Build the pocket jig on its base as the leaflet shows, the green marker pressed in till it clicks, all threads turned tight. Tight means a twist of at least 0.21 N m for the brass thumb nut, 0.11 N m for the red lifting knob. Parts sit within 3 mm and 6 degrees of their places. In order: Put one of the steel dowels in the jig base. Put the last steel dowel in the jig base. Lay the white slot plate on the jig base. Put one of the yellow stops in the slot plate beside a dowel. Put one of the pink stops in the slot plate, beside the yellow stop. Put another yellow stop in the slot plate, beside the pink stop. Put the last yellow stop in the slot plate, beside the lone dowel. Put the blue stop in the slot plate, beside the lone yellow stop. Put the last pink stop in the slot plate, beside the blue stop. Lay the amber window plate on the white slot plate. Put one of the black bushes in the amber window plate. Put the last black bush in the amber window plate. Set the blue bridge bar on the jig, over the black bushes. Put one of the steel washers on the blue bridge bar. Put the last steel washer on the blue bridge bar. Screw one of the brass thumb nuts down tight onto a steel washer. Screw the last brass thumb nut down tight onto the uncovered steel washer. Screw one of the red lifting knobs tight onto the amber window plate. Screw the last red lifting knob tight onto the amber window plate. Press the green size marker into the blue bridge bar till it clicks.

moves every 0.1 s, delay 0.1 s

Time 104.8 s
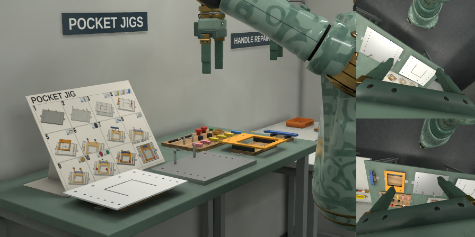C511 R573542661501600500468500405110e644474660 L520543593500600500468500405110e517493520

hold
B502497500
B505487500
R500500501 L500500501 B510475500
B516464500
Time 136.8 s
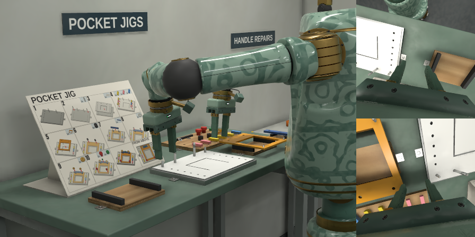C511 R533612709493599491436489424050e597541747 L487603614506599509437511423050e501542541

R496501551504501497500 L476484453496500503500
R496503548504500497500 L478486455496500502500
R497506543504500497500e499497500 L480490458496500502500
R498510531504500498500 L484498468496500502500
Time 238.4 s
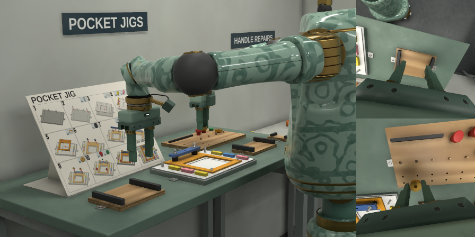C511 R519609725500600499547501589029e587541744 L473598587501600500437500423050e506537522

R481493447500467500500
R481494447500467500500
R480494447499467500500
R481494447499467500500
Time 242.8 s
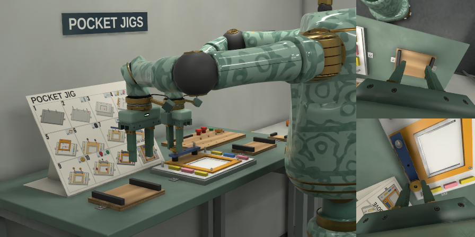C511 R495612662501600499559499419029e545532707 L473598587500600500437500423050e507537522

R500500501500559500500
R500500501500559501500e497484492
R500500501500559501500
R500500501500559500500
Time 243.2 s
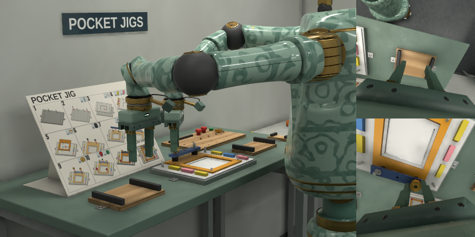C511 R495612662500600499475499403029e544526704 L473598587500600500437500423050e507537522

R500500501500559500500e499493495
R500500501500559501500e500496498
R500500501500559501500e500496498
R499500501500555501500
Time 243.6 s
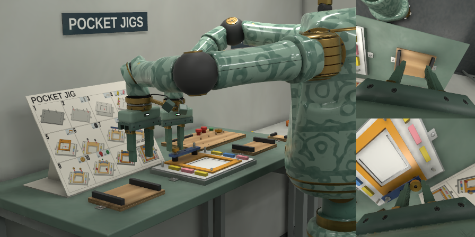C511 R495612662501600499409500458029e544522702 L473598587501600500437500423050e507536522

R499500501500535501500
hold
R500499502500502501500
hold
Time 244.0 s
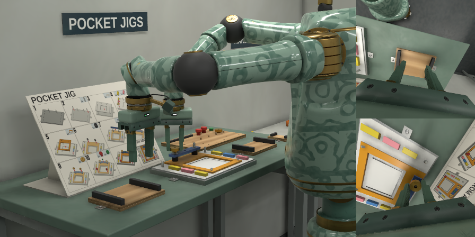C511 R495612662501600499400501499029e543520700 L473598587501600500437500423050e507536522

hold
R500500501500499501510
hold
hold
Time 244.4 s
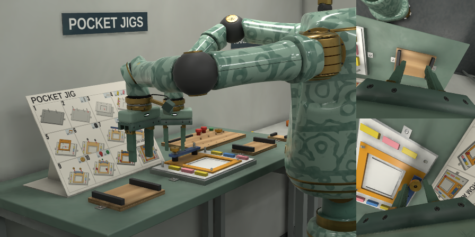C511 R495612662501600498400501499039e543520700 L473598587501600500437500423050e507536522

R500499500
R500499500500496500500
R500499499500476500500
R501499499500455500500
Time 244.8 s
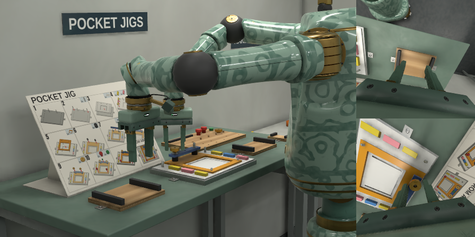C511 R495612662500600498400500492039e543520701 L473598587501600500437500423050e507536522

R501500500500445500500
R501500499500443500500
R501500499500442500500
R501500499500442500500
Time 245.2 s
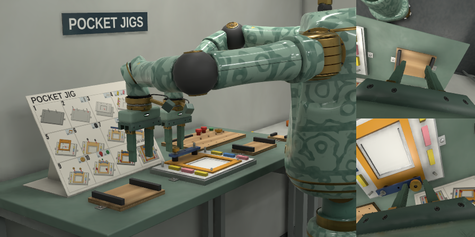C511 R495612662500600498437499422039e544526705 L473598587501600500437500423050e507536522

R501500500500443500500
R501500500501443500500e501510503
R501500500501443500500
R501499499500443500500
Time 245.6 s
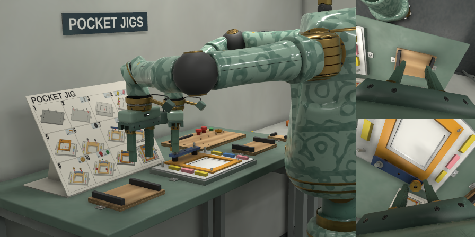C511 R495612662501600499518499402039e545532707 L473599587501600500437500423050e507537522

R500499500500443500500
R500500500500442500500
R501500499500442500500
R501500499500443500500
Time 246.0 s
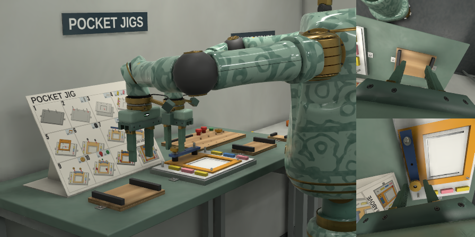C511 R495612662501600498587498450039e546538709 L473598587501600500437500423050e507537522

R501500500500443500500
R500500501500443500500
R500500500500443500500e502509500
R501500499500442500500
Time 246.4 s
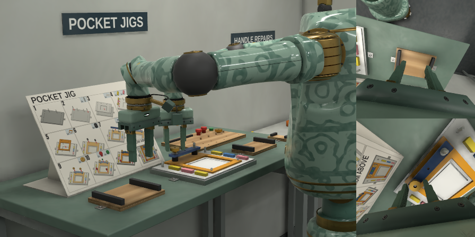C511 R495612662501600498595499533039e547543709 L473598587501600500437500423050e507537522

R501499499500442501500
R501500500499443500500
R500499500499443500500
R500500500500443500500
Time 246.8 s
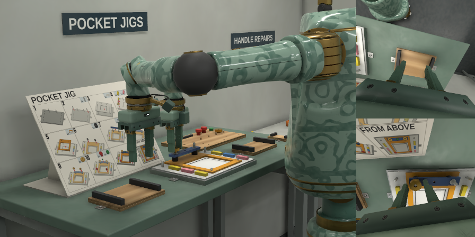C511 R495612662501600498537501593039e548547709 L473598587501600500437500423050e507537522

R501500500500442501500
R501500499500446501500
R501500500500467500500
R500499500500488500500
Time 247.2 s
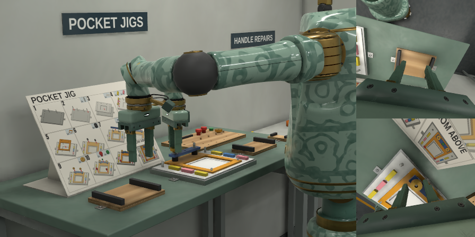C511 R495612662501600498459502591039e549552709 L473598587501600500437500423050e507537522

hold
hold
R501500500500501500461
hold
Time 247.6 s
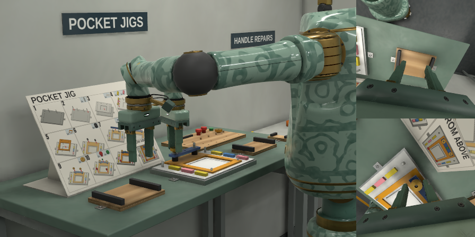C511 R495612662501600498455502589038e549552709 L473598587501600500437500423050e507537522

hold
hold
R501500498499504500500
R501500498499525500500e498493501
R501500498499547500500
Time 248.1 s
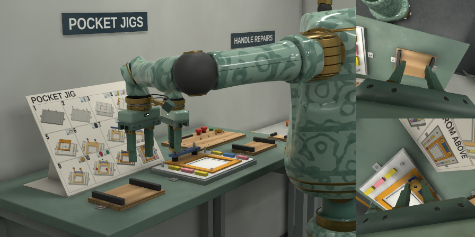C511 R495612663501600499457502590027e549552709 L473598587501600500437500423050e507537522

R501500498499558500500
R501500499499560500500
R501500499499560500500
R501500499500560500500
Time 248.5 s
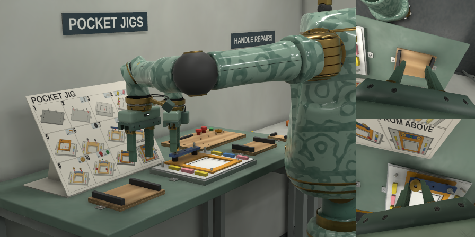C511 R495612662501600498533501594027e548548710 L473599587501600500437500423050e507537522

R501500499500560500500
R501499499500560501500
R501499499500560501500e498486500
R501499500500560501500
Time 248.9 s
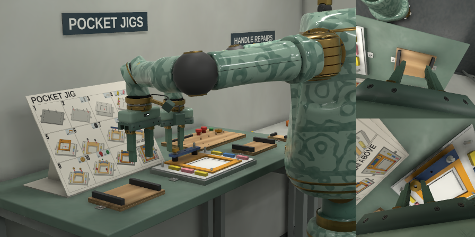C511 R495612662500600499595500532027e548544710 L473599587501600500437500423050e507537522

R501499500499560501500
R501499500499560501500
R501499500500560500500e497485497
R501499500500560500500
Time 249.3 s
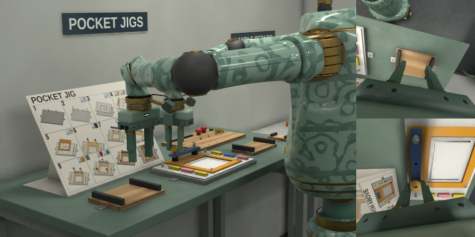C511 R495612662500600499584499446027e547539709 L473599587501600500437500423050e507537522

R501499500500560500500
R502499500500560500500
R502499500500560500500
R502499500500560500500
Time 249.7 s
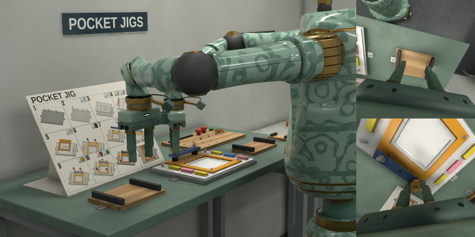C511 R495612662500600499510499401027e545533707 L473599587501600500437500423050e507537522

R502499500500560500500e497484493
R502499500500560500500
R501499499500560500500
R501499499500559500500
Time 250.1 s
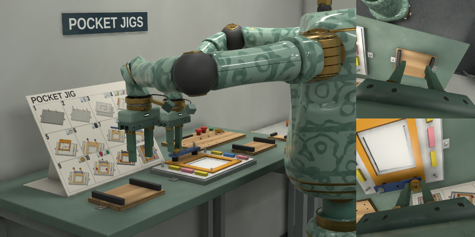C511 R495613662501600499429500430027e544527704 L473599587501600500437500423050e507537522

R501499499500559501500e498483490
R501499499500556501500
R501499500500535500500
R501499500500513500500
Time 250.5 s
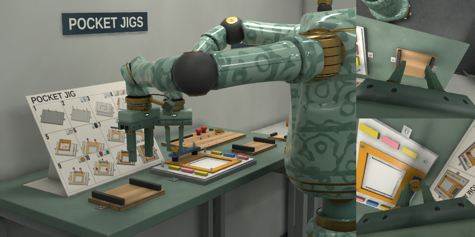C511 R495613662501600499400501510027e543520701 L473598587501600500437500423050e507537522

hold
hold
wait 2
R501499499500499500512
hold
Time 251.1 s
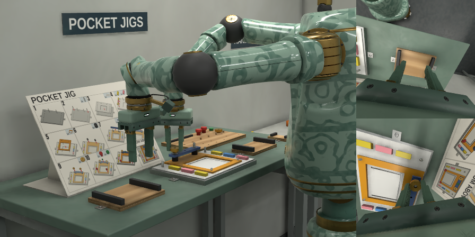C511 R495613662501600498402502521027e543520700 L473599587501600500437500423050e507537522

hold
R500499500
R500499500500487500500
R500499500500463500500
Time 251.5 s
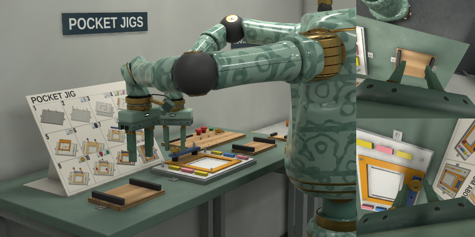C511 R495613662501600499402502520039e543520700 L473598587501600500437500423050e507537522

R501500500500446500500
R501500500500441500500
R501500500499441500500e503513509
R500500500499441500500
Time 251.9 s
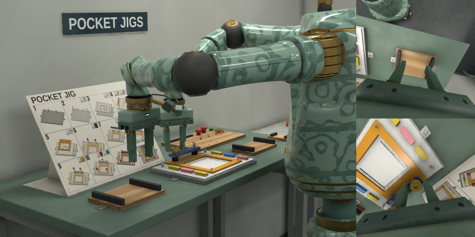C511 R495612662501600499412501453039e544525704 L473598587501600500437500423050e507537522

R500500500500440500500
R501500500500440500500
R501500500500440500500
R501500500500440500500
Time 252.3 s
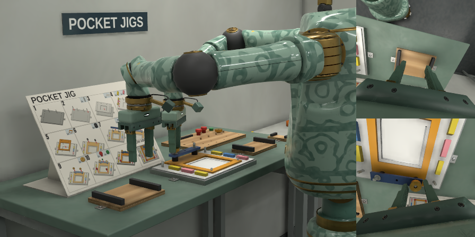C511 R495612662501600498482498402039e545531707 L473598587501600500437500423050e507537522

R500499500500441500500
R500499500500441501500e502510503
R501500499500440500500
R501500499500440500500
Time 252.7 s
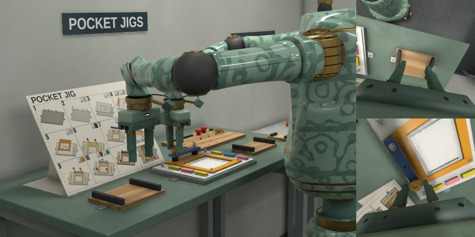C511 R495612662501600498565498424039e546537709 L473598587501600500437500423050e507537522

R500500500500440500500
R500500500500440500500
R501500500500441500500
R501500500499441500500
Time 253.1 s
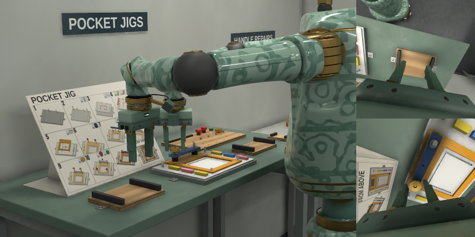C511 R495612662501600499600499505039e547542709 L473598587501600500437500423050e507537522

R501500500499440500500
R501500500500440501500
R501499499500440501500e502507500
R500499499500440500500
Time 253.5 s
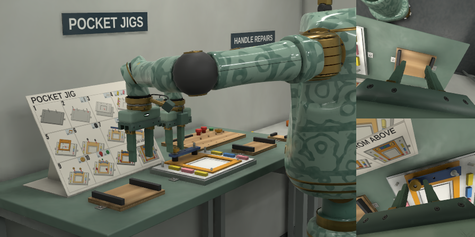C511 R495613662501600498559501581039e548548710 L473598587501600500437500423050e507537522

R500500499500440500500
R501500500500441500500
R501499500499454500500
R500500500499477500500
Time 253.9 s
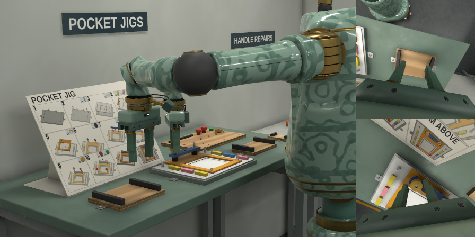C511 R495612662501600499474502597039e549551709 L473599587501600500437500423050e507536522

R500500500500494501500
hold
hold
R501499500500501500461
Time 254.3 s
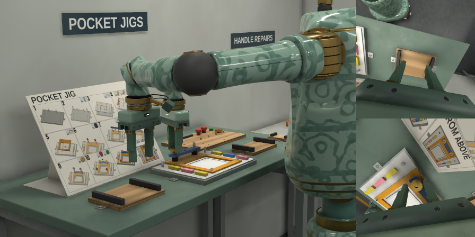C511 R495612662501600498455502589039e550553709 L473598587501600500437500423050e507536522

hold
hold
hold
R501499498500513500500
